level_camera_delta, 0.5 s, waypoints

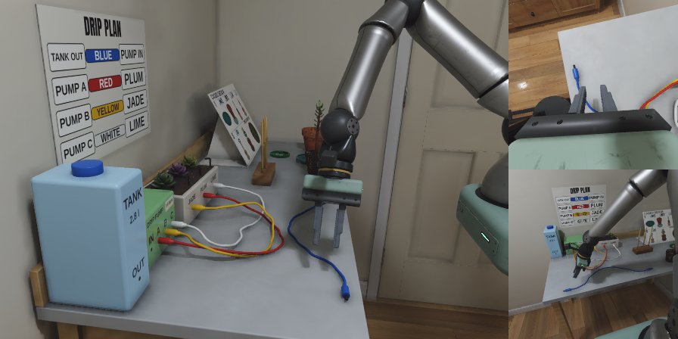R 147 356 678, -12 89 -43, -96 0 27, 26. Base. Camera 435, 1 30 95, 100 -2 0

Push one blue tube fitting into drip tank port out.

R533512454499484500500 B500500500
